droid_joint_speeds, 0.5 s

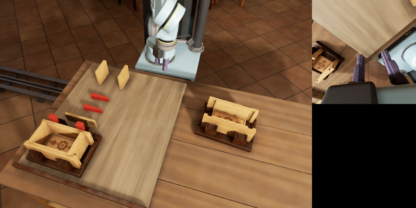R joints -15 3 3 120 -21 65 40, 407 101 165, 5 -3 -100, -62 -79 -1, 34. Torso joints 326. Camera 987 227 689, -60 -16 -78, -26 97 0

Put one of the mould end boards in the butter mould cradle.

[0.28, -0.29, -0.39, 0.49, 0.18, -0.79, -1.24, 0.52, 0.000]
